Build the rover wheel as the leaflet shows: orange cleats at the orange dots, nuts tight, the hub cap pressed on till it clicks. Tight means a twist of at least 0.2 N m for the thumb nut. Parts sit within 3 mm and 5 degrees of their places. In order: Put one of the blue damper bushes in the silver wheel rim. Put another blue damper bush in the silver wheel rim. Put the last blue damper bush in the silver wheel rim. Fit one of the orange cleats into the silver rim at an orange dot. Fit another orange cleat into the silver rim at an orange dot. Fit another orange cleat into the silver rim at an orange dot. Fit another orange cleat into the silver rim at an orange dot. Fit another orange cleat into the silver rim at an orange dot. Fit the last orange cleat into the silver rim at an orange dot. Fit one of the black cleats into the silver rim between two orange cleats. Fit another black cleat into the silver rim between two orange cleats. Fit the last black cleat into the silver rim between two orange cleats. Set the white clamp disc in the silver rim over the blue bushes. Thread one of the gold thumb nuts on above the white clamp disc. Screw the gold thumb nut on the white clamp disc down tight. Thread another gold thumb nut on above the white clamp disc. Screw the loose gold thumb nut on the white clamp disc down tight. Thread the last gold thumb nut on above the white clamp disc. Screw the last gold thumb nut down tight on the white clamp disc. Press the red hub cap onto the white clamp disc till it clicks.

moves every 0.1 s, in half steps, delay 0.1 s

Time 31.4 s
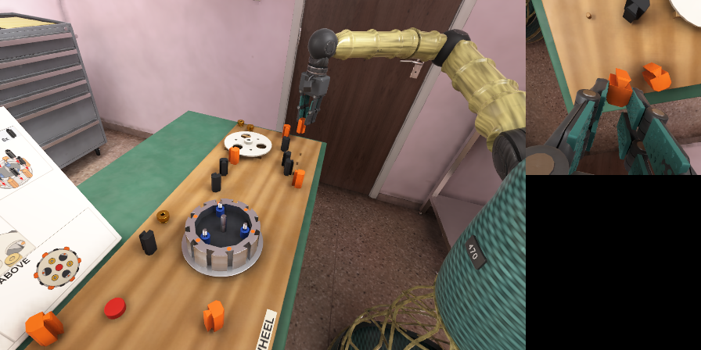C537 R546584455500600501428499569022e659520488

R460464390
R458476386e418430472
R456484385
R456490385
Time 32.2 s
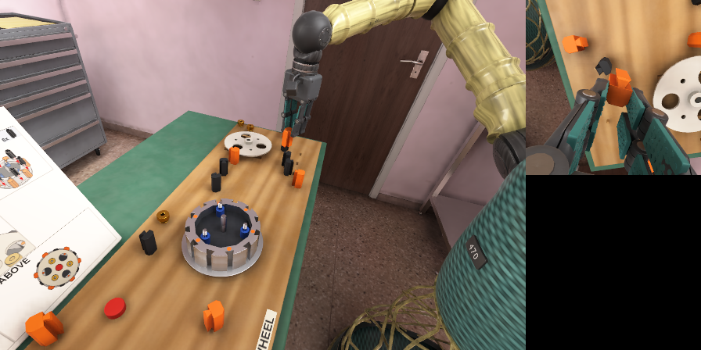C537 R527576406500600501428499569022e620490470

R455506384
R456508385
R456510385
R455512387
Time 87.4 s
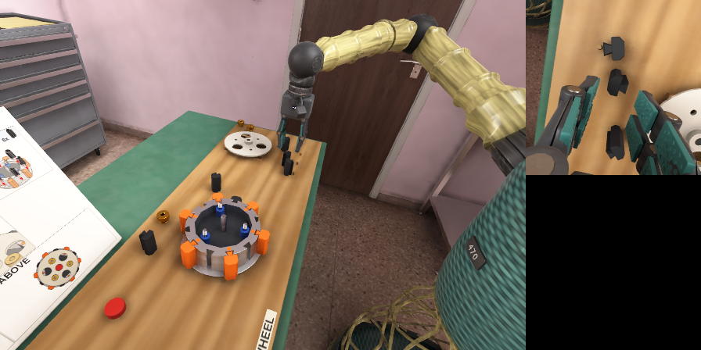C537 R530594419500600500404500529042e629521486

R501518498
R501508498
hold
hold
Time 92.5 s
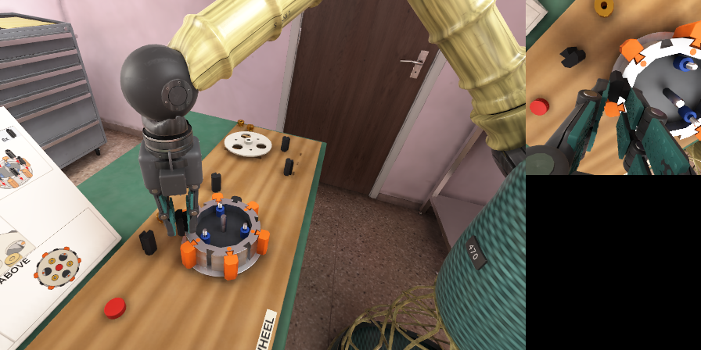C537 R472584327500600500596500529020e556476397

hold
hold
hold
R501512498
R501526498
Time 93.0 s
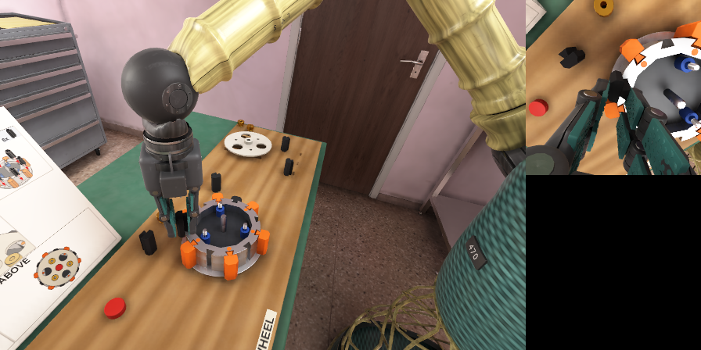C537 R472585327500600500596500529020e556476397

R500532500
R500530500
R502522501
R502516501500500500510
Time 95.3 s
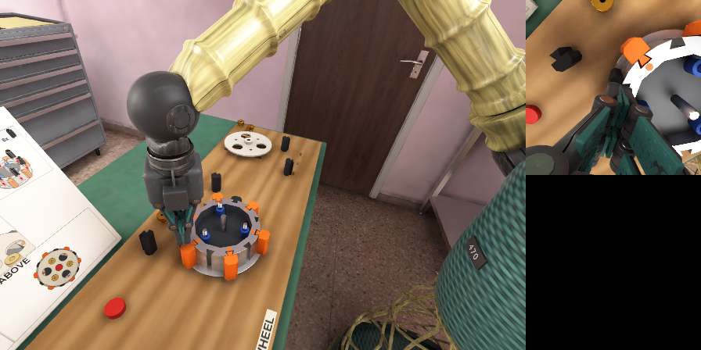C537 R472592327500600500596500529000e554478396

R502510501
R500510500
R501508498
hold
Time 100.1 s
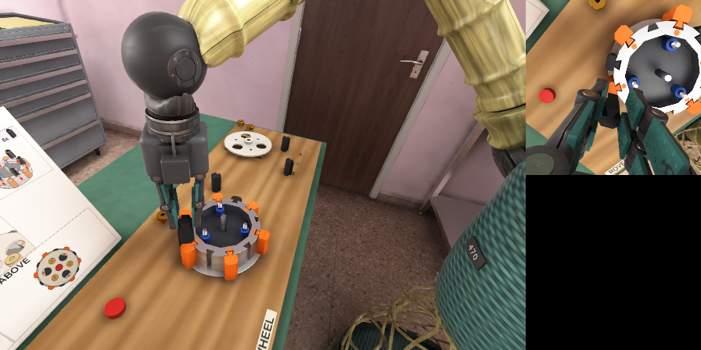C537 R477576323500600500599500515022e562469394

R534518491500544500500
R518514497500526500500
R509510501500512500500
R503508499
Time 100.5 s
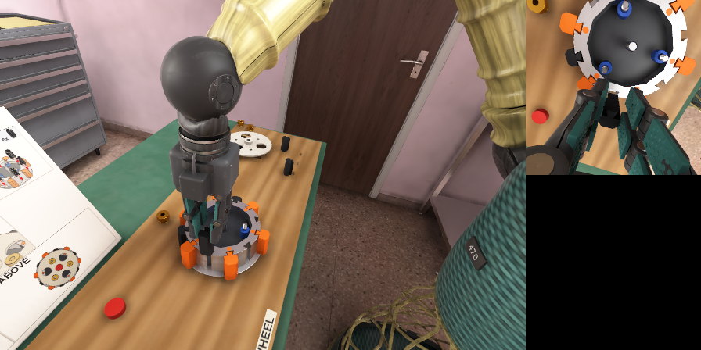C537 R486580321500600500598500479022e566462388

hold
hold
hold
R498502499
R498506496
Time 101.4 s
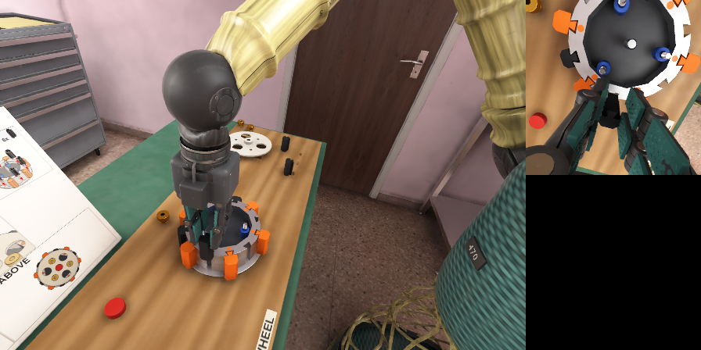C537 R486584321500600500598500478022e565463387

R500508500
hold
hold
hold
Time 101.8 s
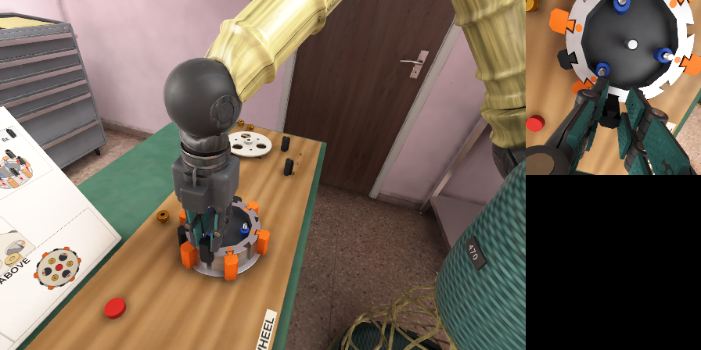C537 R486585321500600500598500478022e564464387

R500512500
R500524500
R500532500
R500530500
R502526501
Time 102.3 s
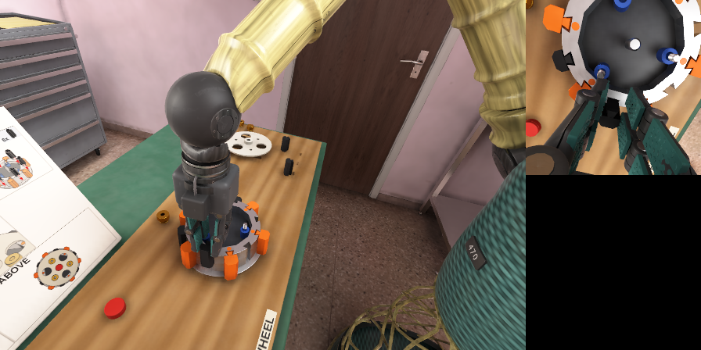C537 R486589321500600500598500478022e563465386

R500532500497500498510
R499532502496500495507
hold
R504528500
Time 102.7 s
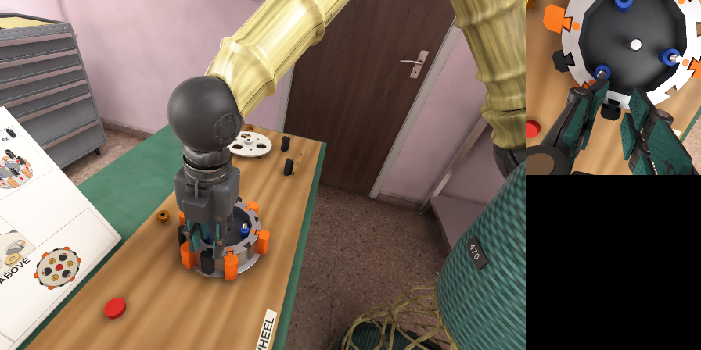C537 R485590321498600502598502479031e562465385

R510526499495502497500
hold
R510526499496502495506
hold
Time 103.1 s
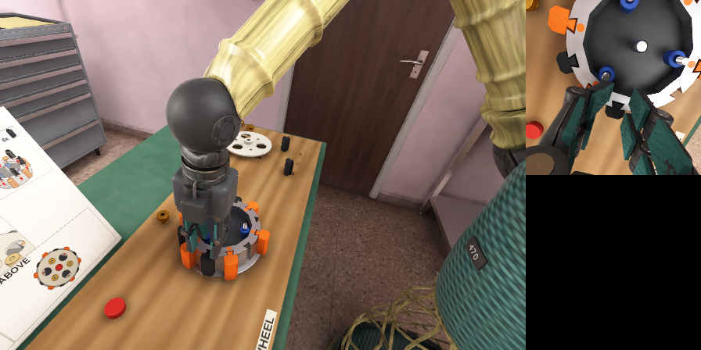C537 R485590321497600502598503479030e563465384

hold
hold
hold
R510512499
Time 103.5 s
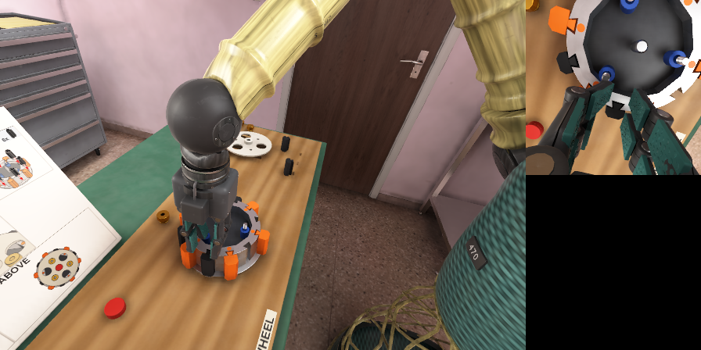C537 R484590321497600502598504479030e563465384

R510500499e499504513
R507488500e503498514
R504480500e505494510
R500482500e507494504
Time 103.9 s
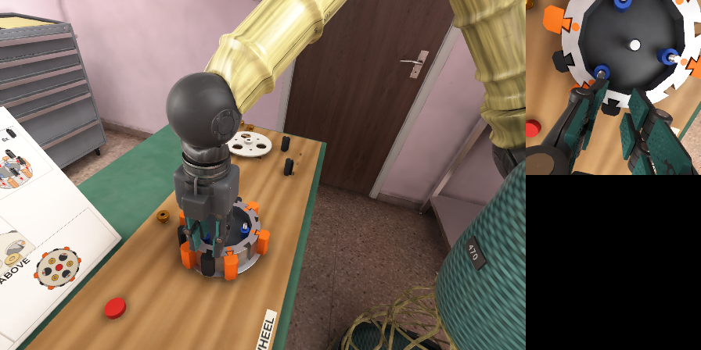C537 R486588321499600500598501478029e563465386

Re502498501
hold
R500500500
R502498501500498500500
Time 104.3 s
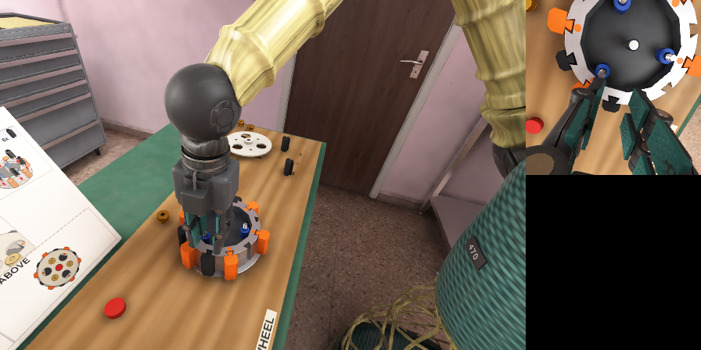C537 R486587321500600500598500478029e564464386

R500484512498492499500
R498472529498484499515
R497474562500472500500
R495482591500460500500
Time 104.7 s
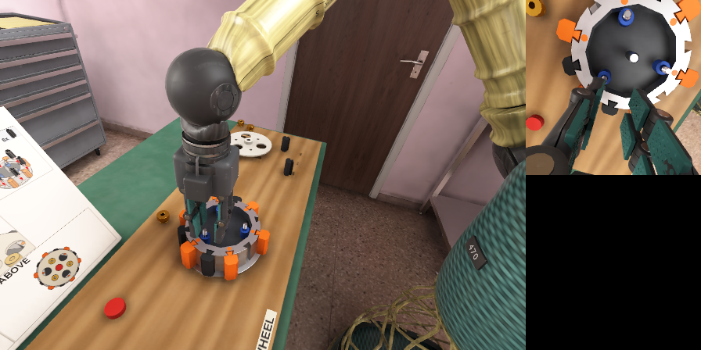C537 R485582328500600500600500490042e566464395

R492494611498456499500
R491506620500454500500
R491516620500452500500
R491522615500454500500
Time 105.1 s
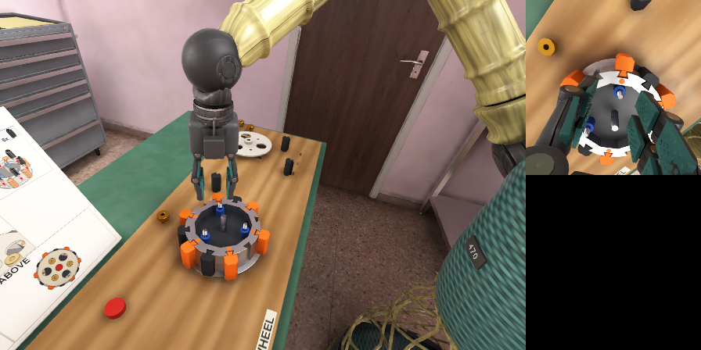C537 R484582351500600499598500521044e570469413

R493532604500458500500
R494538588502462501500
R494536558502472501500
R496530528502484501500
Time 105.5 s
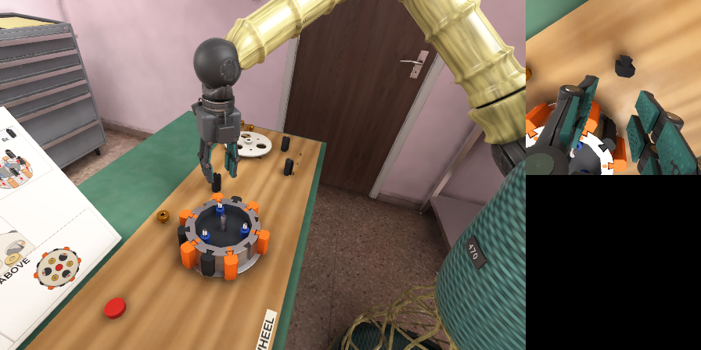C537 R482589373500600499587500550044e573479432

R499518509
R502504501501498498500
R501498498
hold
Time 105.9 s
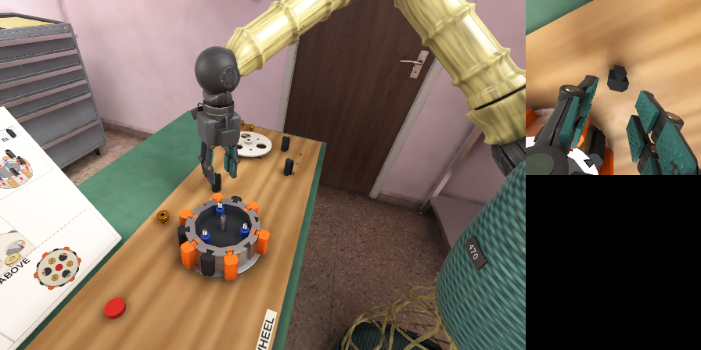C537 R482592375501600499584500554044e573482435

R500504500
R501514498501494503500
R501526498501488503500
R501528498
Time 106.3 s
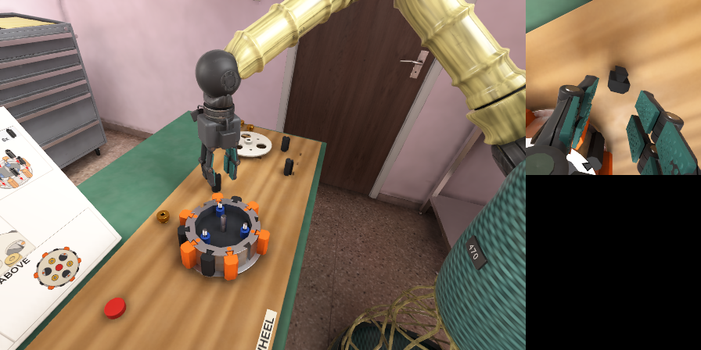C537 R482595375500600500581500558044e572483435

R500524500
R501512498
hold
hold
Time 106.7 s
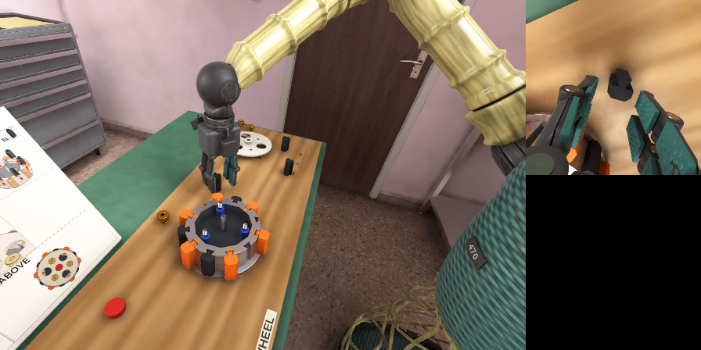C537 R482598375500600500581500559044e571485435

R500500500500500500460
R500500500500500500460
R500500500500500500460
R501498498500500500474
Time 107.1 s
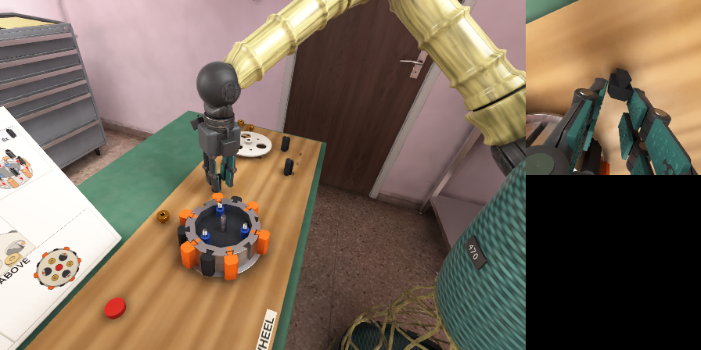C537 R482598375500600500581500559022e571485435

hold
R500500500
R500500500
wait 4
R501478498
R503452492500498500500
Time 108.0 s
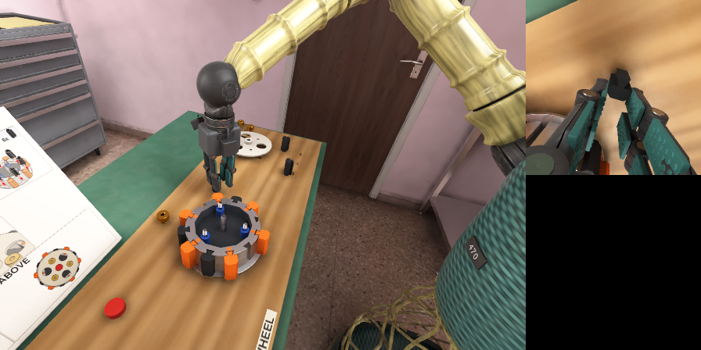C537 R482597375500600500581500559022e572484435

R514426471500496500500
R527414446501494498500
R536418421501490498500
R544434405500490500500
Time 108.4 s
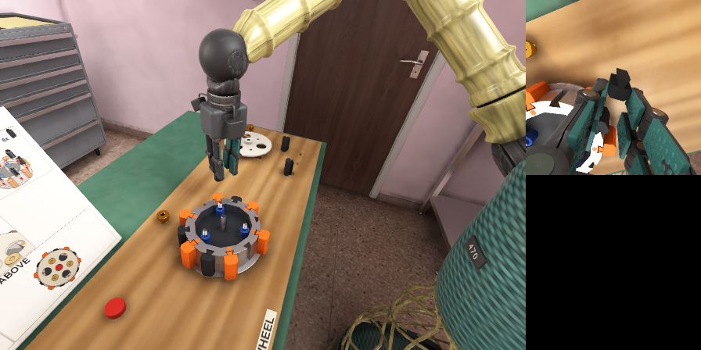C537 R486581366500600500579500562022e575478433

R550452394500490500500
R554464388500490500500
R555480383499490497500
R554498385499488497500
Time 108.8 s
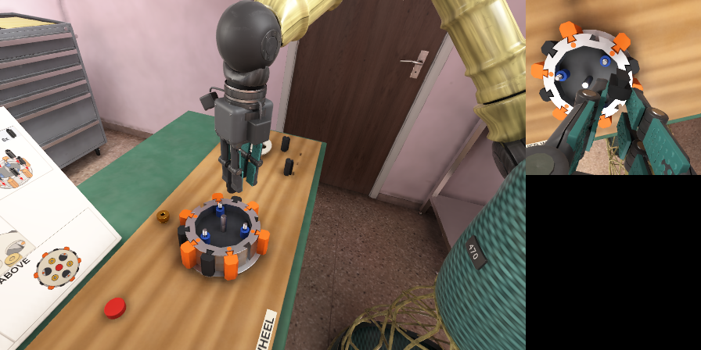C537 R499571339499600501573500568022e576467419

R549524396498490499500
R541540412497490501500
R527546446
R510542476498498499500
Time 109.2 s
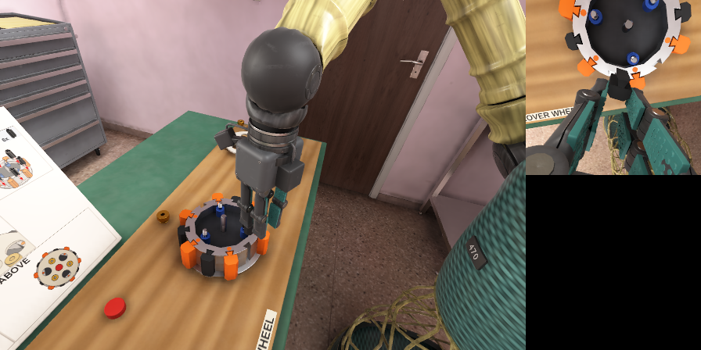C537 R507577321500600501568500573022e572465409

R503530492
R501514498
hold
R500500500
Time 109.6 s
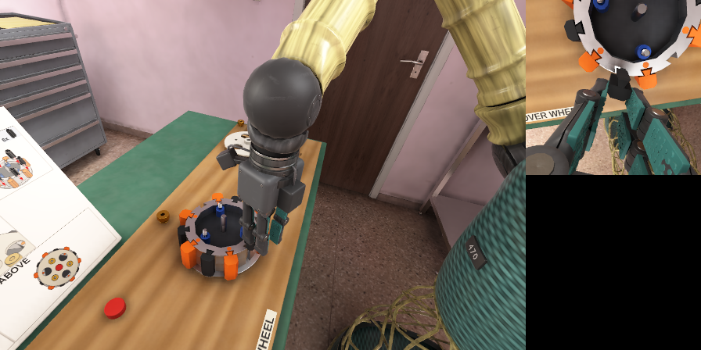C537 R508582320500600500568500573022e569467406

hold
hold
hold
R499502497
R499506494
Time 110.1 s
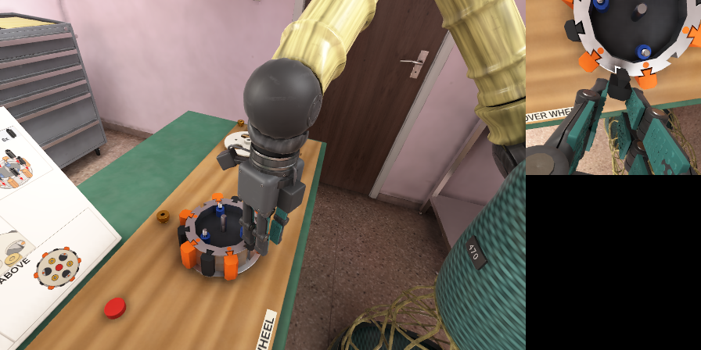C537 R508583320500600500568500573022e569467406

R499508497
R500508500
R500508500
R500508500
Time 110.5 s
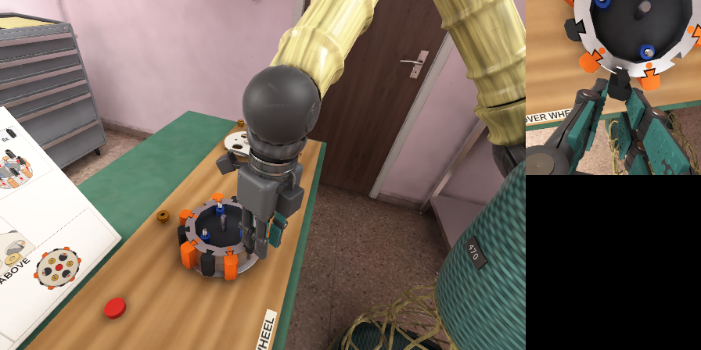C537 R508584319500600500568500573022e568467406

R500508500
R500508500
hold
hold
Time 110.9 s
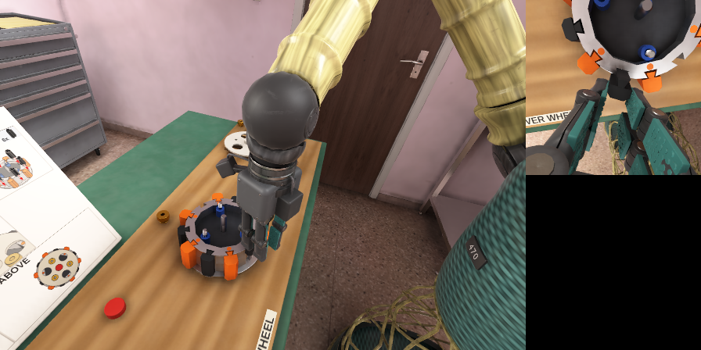C537 R508586319500600500568500573022e567468405

hold
R501516498
R500532500
R500540500
R501538498
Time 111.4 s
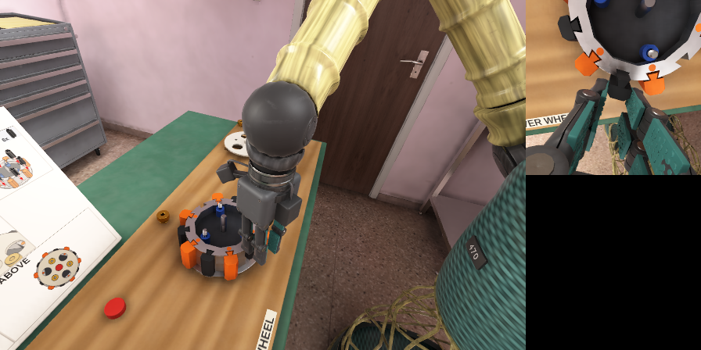C537 R508590319500600500568500573022e565469405

R501530498
R501520498500500500510
R498510499500500500507
hold
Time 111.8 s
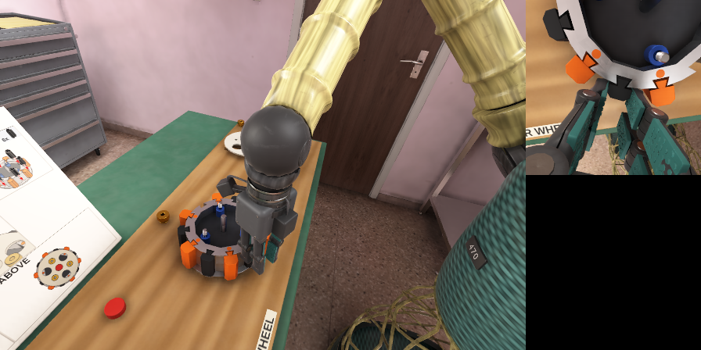C537 R508596319500600500568500573024e563471403

hold
R503500499
hold
hold
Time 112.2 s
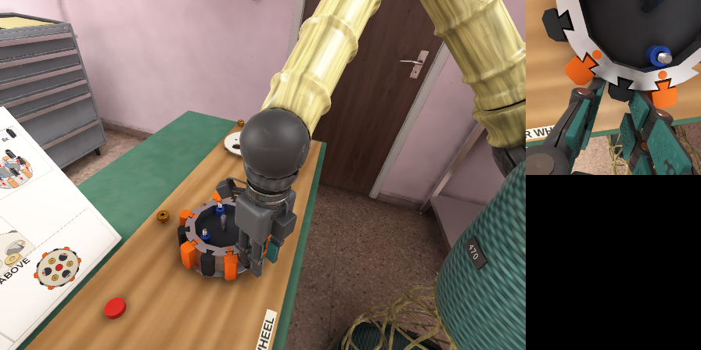C537 R508597319500600500568500573029e562471403

hold
R500478500
R500456507500502500500
R505444536500522500500
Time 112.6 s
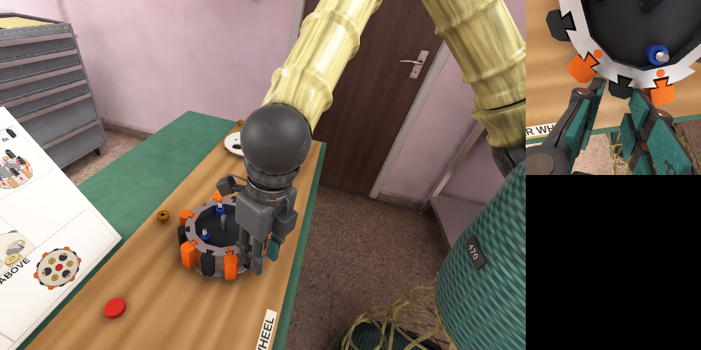C537 R508592320500600500568500573029e565470404

R510446570500542500515
R514458598500554500500
R514476613500558500500
R515488618501558498500
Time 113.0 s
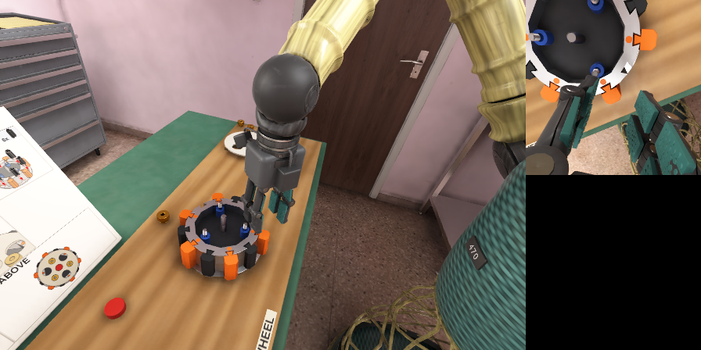C537 R510583336499600499588501547044e576463412

R516494621501556498500
R516500621501554498500
R516504621503554499500
R516506621503554499500
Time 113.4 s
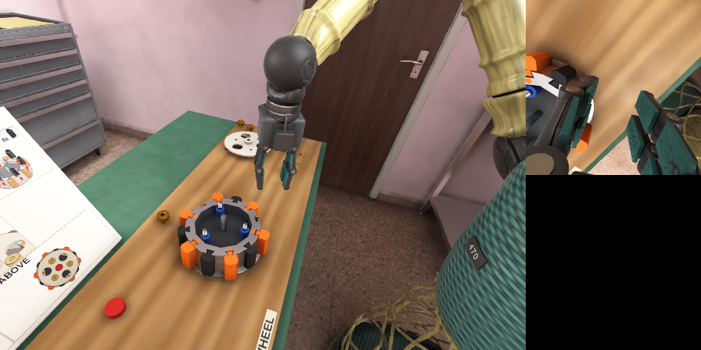C537 R514583363500600499600500507044e592459425

R514508620503554499500
R515510623503554499500
R515512623503554499500
R516512621503554499500
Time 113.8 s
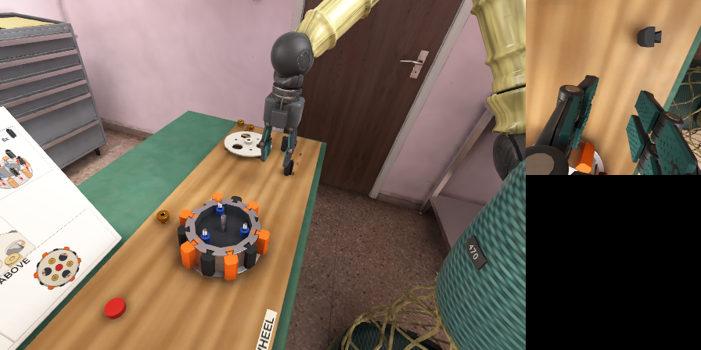C537 R517584390500600499594500466044e605458433

R514514620503554499500
R514516620501556498500
R514518620501556498500
R513520610503556499500
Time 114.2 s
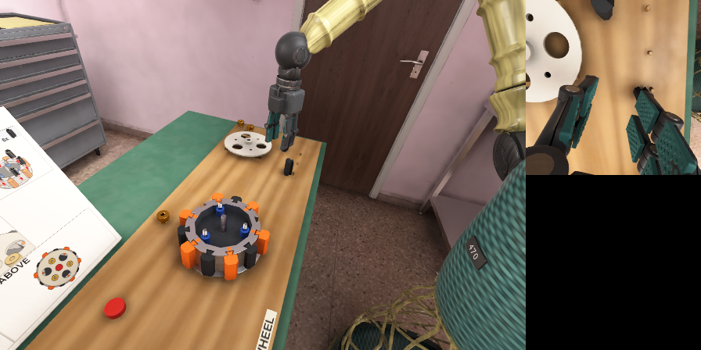C537 R522588420500600498568499427044e616458441

R510518596503552499500
R507514568503540499500
R505512541503526499500
R503506518503512499500
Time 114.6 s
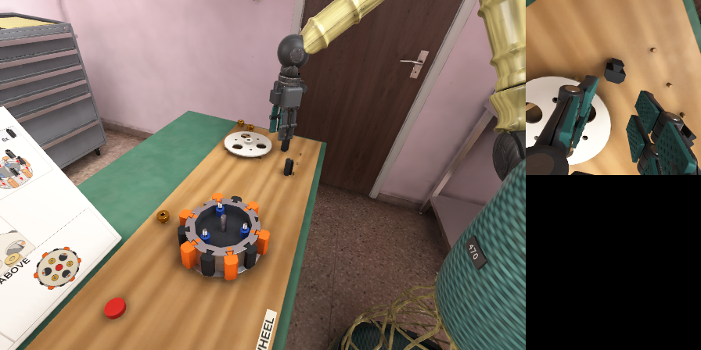C537 R524592436500600499542499409044e618459442

hold
hold
hold
R500516500500498500500
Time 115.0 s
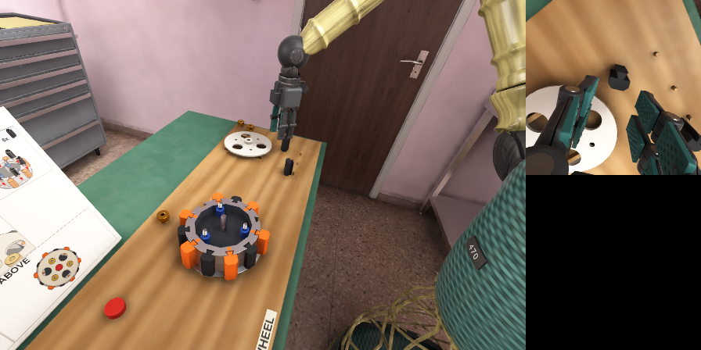C537 R524592437500600500541500409044e617458441

R501530498500496500500
R501530498
R500522500
R500510500
